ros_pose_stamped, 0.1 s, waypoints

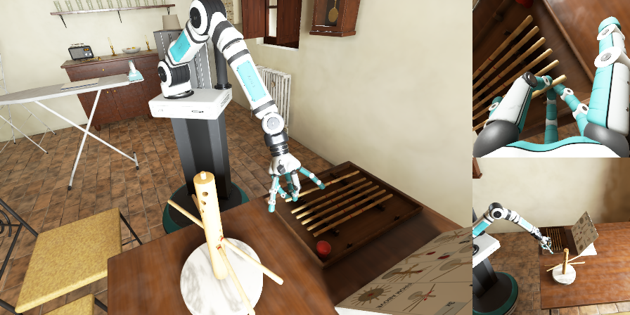R 451 562 51, 38 33 -87, -66 -56 -50, 5, tips 0 -10 145, 100 -32 139, 6 9 146, -6 9 146, -100 -33 139. Base. Camera 1034 552 589, -80 -24 -55, -24 97 -7
pose: {position: {x: 0.4511, y: 0.5620, z: 0.0515}, orientation: {x: -0.876, y: 0.407, z: -0.106, w: 0.236}}
gripper: {position: 0.0052}
thumb: {thumb_x: 0.0000, thumb_y: -0.0102, thumb_z: 0.1454}
index: {index_x: 0.1001, index_y: -0.0325, index_z: 0.1392}
middle: {middle_x: 0.0060, middle_y: 0.0090, middle_z: 0.1457}
ring: {ring_x: -0.0056, ring_y: 0.0092, ring_z: 0.1458}
little: {little_x: -0.1001, little_y: -0.0325, little_z: 0.1389}
base: {forward: 0.0000, left: 0.0000, turn_left: 0.000}

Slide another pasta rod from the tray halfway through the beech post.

pose: {position: {x: 0.4503, y: 0.5614, z: 0.0742}, orientation: {x: -0.874, y: 0.411, z: -0.112, w: 0.234}}
gripper: {position: 0.0106}
thumb: {thumb_x: 0.0000, thumb_y: 0.0154, thumb_z: 0.1258}
index: {index_x: 0.0931, index_y: -0.0305, index_z: 0.1433}
middle: {middle_x: -0.0080, middle_y: -0.0102, middle_z: 0.1288}
ring: {ring_x: 0.0070, ring_y: -0.0102, ring_z: 0.1291}
little: {little_x: -0.0931, little_y: -0.0305, little_z: 0.1429}
